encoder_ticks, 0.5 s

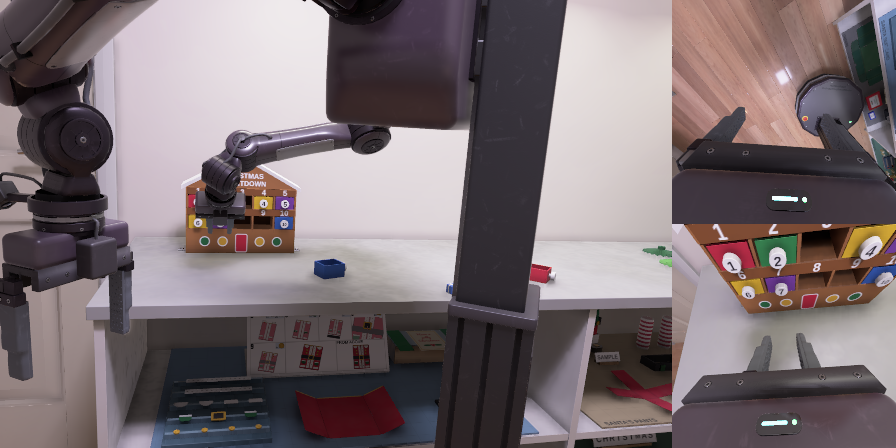R joints 37 36 -58 81 -44 -81 -37, 570 -301 93, 40 -58 -71, -82 -57 0, 35. L joints -52 73 29 124 -75 -22 110, 271 388 132, 0 0 -100, 0 -100 0, 110. Torso joints 827. Base. Camera -155 755 372, 36 -91 -20, -92 -38 6
2474,2459,1389,2970,1549,1121,1624,35,1460,2883,2374,3454,1193,1801,3297,110,827,0,0,2048

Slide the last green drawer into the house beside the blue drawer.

2476,2459,1388,2967,1550,1124,1623,35,1461,2887,2372,3455,1194,1802,3300,110,827,2,3,2009
